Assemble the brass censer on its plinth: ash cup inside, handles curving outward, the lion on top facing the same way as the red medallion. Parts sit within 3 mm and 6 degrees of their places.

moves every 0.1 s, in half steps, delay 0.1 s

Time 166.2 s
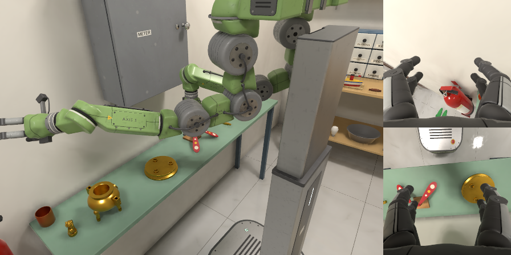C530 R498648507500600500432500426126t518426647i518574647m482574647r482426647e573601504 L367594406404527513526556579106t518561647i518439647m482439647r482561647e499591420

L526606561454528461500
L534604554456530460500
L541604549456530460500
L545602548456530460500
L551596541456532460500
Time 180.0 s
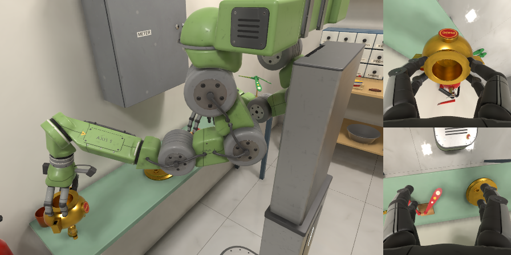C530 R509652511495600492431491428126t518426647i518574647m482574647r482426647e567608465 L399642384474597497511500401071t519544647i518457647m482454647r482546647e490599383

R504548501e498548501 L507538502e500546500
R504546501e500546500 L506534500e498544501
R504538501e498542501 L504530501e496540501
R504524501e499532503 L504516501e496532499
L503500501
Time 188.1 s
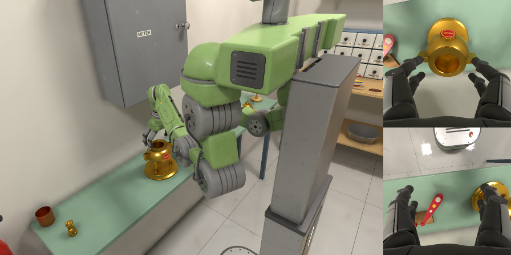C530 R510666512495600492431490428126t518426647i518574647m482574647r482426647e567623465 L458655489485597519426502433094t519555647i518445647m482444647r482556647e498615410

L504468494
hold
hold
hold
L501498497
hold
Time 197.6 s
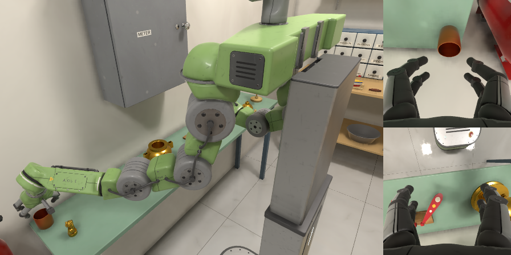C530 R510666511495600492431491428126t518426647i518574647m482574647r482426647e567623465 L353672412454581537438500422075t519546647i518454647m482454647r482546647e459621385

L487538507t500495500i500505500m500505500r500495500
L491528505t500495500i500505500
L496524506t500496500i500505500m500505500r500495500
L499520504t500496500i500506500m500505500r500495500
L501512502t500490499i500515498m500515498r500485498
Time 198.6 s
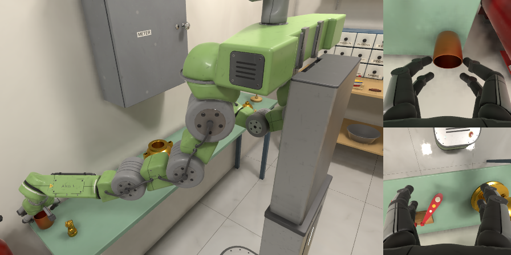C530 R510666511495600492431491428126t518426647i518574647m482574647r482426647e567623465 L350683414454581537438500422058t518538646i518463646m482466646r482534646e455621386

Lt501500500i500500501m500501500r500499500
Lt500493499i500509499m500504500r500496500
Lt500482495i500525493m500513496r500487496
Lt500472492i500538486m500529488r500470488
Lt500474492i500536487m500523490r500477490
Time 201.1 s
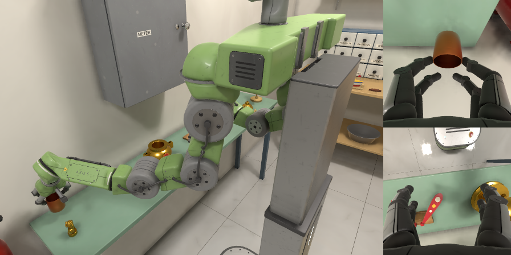C530 R510666511495600492431491428126t518426647i518574647m482574647r482426647e567623465 L362669426455581538435500424052t519534647i518466647m482481645r482519645e465623389

L584456576500508500500i501518496m500503499r500497499
L584456574500506500500t500490498i501515497m500498500r500502500
L585458572502506499500t500492498i501512497m500495501r500505501
L589458570t500494499i501510498m500493502r500507502
L594460566501500497500i501509498
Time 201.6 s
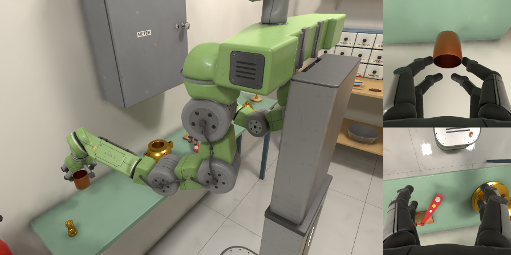C530 R510666512495600492431491428126t518426647i518574647m482574647r482426647e567623465 L384658444457580540431499427052t519534647i518466647m482483644r482518644e480626393

L599462563499496498500t500491498i501514497m500501500r500499500
L602464559499492498500t500487498i501518496m500507498r500493498
L602464559500492500500t499486497i502520495m500508497r500492497
L600466560500492500500t499487497i502519496m500505498r500495498
L599466558499492498500t500489498i502516497m500500501r500501500
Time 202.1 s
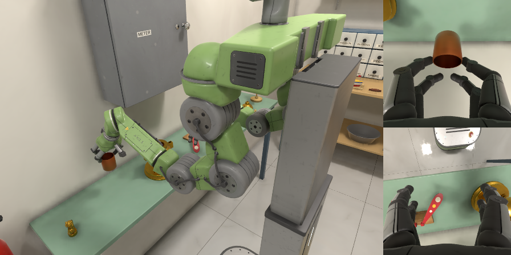C530 R510666512495600492431491428126t518426647i518574647m482574647r482426647e567623465 L408649460454581538435499424052t518534647i518466647m482486643r482514643e494625394

L601466557501492497500t500491498i502514497m500496501r500504501
L601466557502492499500t500492499i502513498m500495502r500505502
L602466559500492500500t500493499i502511498m500495501r500505502
L600466560499492498500t500492499i502512498m500497501r500503501e514488522
L599474563t500491498i502513498m500499500r500500499e511496530
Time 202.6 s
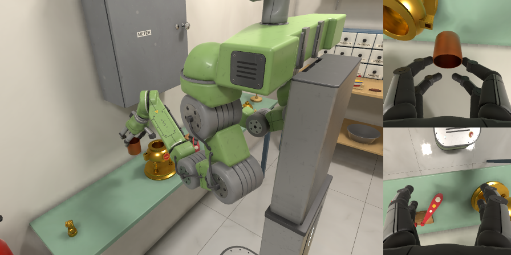C530 R510666512495600492431491428126t518426647i518574647m482574647r482426647e567623465 L434640475451581534442499419052t518534647i518466647m482481644r482519645e502623395

L594488568t500490498i502515497m500502499r500497499e508498533
L578508570500508500500t500489498i502517497m500504499r500496499e507500531
L561524563500514500500t500488498i502518496m500505499r500496499e505504526
L535528539i502517496m500503499
L514520514t500489498i502516497m500500501r500501500
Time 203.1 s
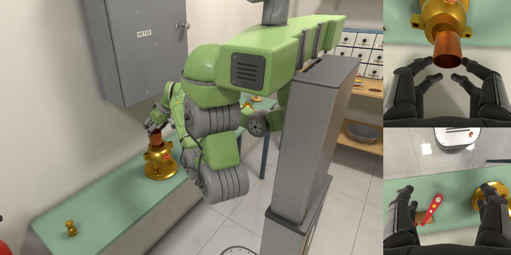C530 R510666512495600492431491428126t518426647i518574647m482574647r482426647e567623465 L454641492453581535439499421052t518534647i518466647m482485644r482515644e505622403

L502510499t500491498i502514497m500497501r500503501
L501504496502502499500i502513497m500496501r500504501
Lt500492499i502512498m500496501r500504501
Li502512498r500502501
Lt500490498i502514497m500501499r500499500
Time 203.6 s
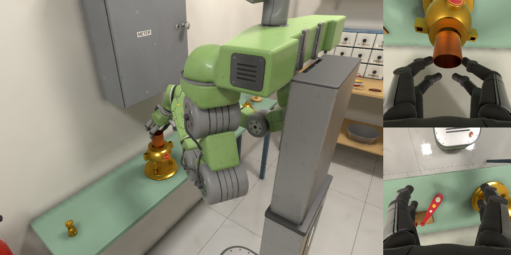C530 R510666512495600492431490428126t518426647i518574647m482574647r482426647e567623465 L454644493454581537438500422052t518535647i518466647m482481645r482519644e505623403

Lt500488498i502516497m500504499r500496499
Li502516497
Lt500489498i502516497
Lt500490498i502515497m500499500r500501500
Lt500492499i502513498m500497501r500503501
Li502512498m500496501r500504501
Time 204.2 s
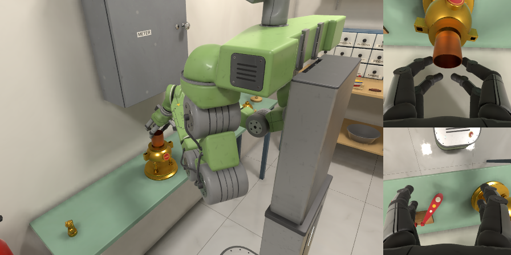C530 R510666512495600492431490428126t518426647i518574647m482574647r482426647e567623465 L454644493454581537438500422052t518534647i518466647m482484644r482516644e505623403

Lt500493499i502511498m500496501r500504501
Li502511498
Lt500491498i502513498m500501500r500499500
L501498496t500489498i502516497m500504499r500496499
Li502517496m500505498r500495498
Li502516497m500503499r500497499
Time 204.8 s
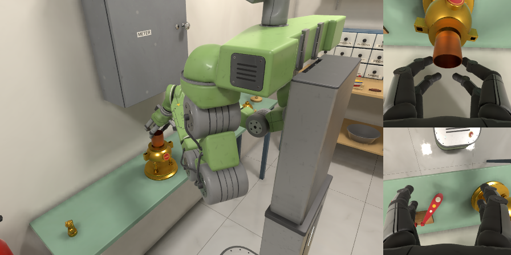C530 R510666512495600492431490428126t518426647i518574647m482574647r482426647e567623465 L454644493454581537438500422052t518534647i518466647m482481645r482519645e505624402

Lt500490498i502515497m500499500r500500501
L500500500499500498500t500491498i502513497m500497501r500503501e497488499
L496504501499500496500t500492499i502512498r500503501e496488501
L496510499i502512498m500497501r500503501e496494501
L497514499i502512497m500499500r500501500e498504501
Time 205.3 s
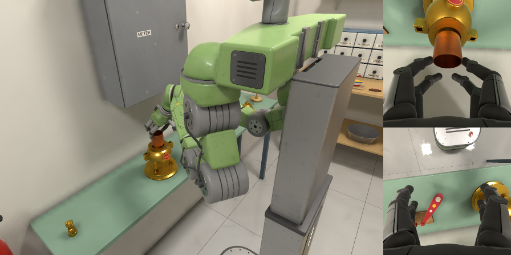C530 R510666512494600492431490428126t518426647i518574647m482574647r482426647e567623465 L454644493455582536438500422052t518534647i518466647m482482644r482518645e505622403

L499512498t500491498i501513498e499504498
Li501513497m500501499r500499499e498502501
Lt500490498i501514497m500502499r500498499
Lt500489498i501516497m500503500r500497500
Lt500488497i501518496m500504499r500496499
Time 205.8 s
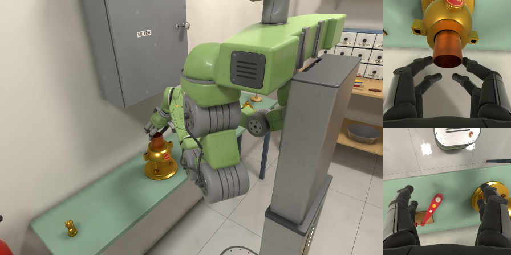C530 R510666512495600492431490428126t518426647i518574647m482574647r482426647e567623465 L453647493455582536438500422052t518534647i518466647m482482644r482518644e505623402

L501502497i501517496
L501510497t500489498i501516497m500501500r500499500
L501520497t500491499i501514498m500498501r500502501
L501530497i501514498m500497501r500503501
L501534497t500492499i501513498m500497501r500503501
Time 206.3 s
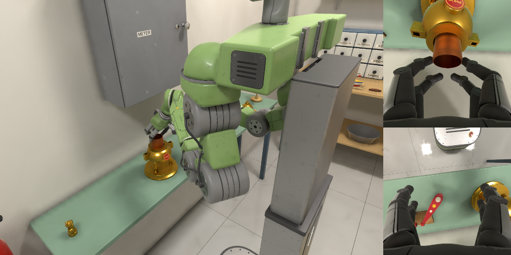C530 R510666512495600492431490428126t518426647i518574647m482574647r482426647e567623465 L453650493455582536438500422052t518534647i518466647m482484644r482516644e505623402

L501534497i501512498m500496501r500503501
L501526497t500493499i501511498r500503501
L501518497i501511498
Li501512498r500501500
Lt500491498i501513497m500501499r500499499
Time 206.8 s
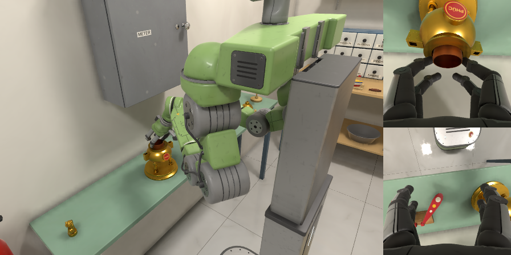C530 R510666512495600492431490428126t518426647i518574647m482574647r482426647e567623465 L453656493455582536438500422052t518535647i518466647m482480645r482520645e505626400

Lt500490498i501515497m500503499r500497499
Lt500489498i501515497m500503499r500497499
Lt500489498i501517497m500504499r500496499
L501502497t500494499i501508499m500501500r500499500
Lt500501500i500500501m500498500r500502500
Li500499500m500496501r500504501
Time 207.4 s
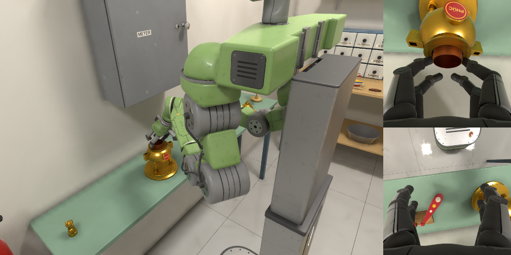C530 R510666512495600492431490428126t518426647i518574647m482574647r482426647e567623465 L453657493455582536438501422052t518535647i518466647m482484644r482516644e505626400

Lt500501500i500498500m500496501r500504501
Lt500501500i500497500m500496500r500504500
Lt500502500i500496500m500496500r500504500
Lt500509500i500490500m500485501r500514501
Lt500510500i500488500m500483502r500517502
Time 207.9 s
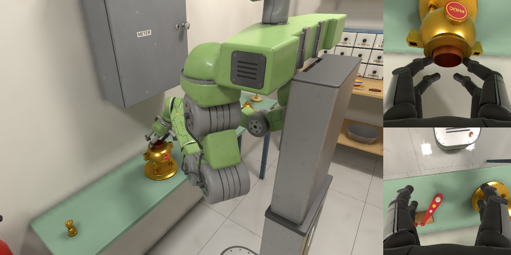C530 R510666512495600492431490428126t518426647i518574647m482574647r482426647e567623465 L453657493455582536438500422057t518538647i518464646m482477644r482522645e505626400

Lt500509499i500488500m500485502r500515501
Lt500501500i500491500
L503494497t500496500i500498500r500504500
L510480492t500494500i500505500
L517468488i500507500m500499500
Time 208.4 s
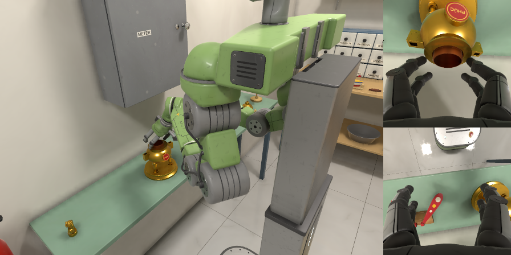C530 R510666512495600492431490428126t518426647i518574647m482574647r482426647e567623465 L453656493455582536438500422076t518544647i518452647m482461647r482539646e505626400

L518460485i500506500
L518456485
L518454485r500501500
L513462489
L506480494
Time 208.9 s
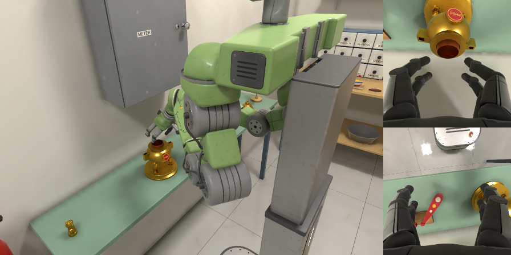C530 R510666512495600492431490428126t518426647i518574647m482574647r482426647e567623465 L458646489455582536437500422066t518541647i518459647m482460647r482540646e507623398

hold
hold
hold
R505494520
R511488543502500499500
R515482571504498499500
